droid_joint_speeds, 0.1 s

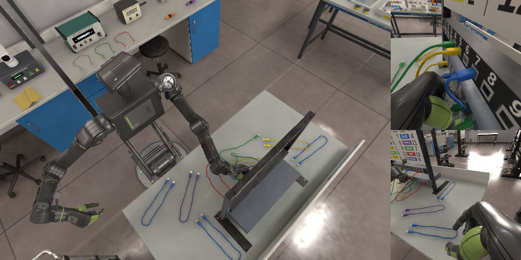R joints -20 63 52 102 112 -91 6, 329 -425 286, -12 63 -77, 98 18 -1, 14, tips 15 26 124, 15 67 125, 6 44 74, -10 40 66, -22 39 60. L joints 46 5 -29 63 -25 -85 125, 687 234 106, 65 0 -76, 0 -100 0, 8, tips 16 -30 125, 16 -63 125, 6 -43 74, -10 -40 66, -21 -39 60. Torso joints 449. Base. Camera 808 -168 1322, -40 29 -87, 66 75 -6

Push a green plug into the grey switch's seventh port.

[0.00, -0.01, 0.02, 0.01, 0.00, -0.01, 0.00, 0.85, 0.000, 0.000, 0.000, 0.000, 0.000, 0.000, 0.000, 0.000, 0.000, 0.000, 0.000, 0.000, 0.000, 0.000, 0.000, -0.16, 0.09, 0.03, 0.60, -0.01, -0.38, -0.18, 0.78, 0.001, 0.012, -0.003, 0.000, 0.000, 0.000, 0.000, 0.000, 0.000, 0.000, 0.000, 0.000, 0.000, 0.000, 0.000, 0.000, 0.000, 0.000, 0.00]
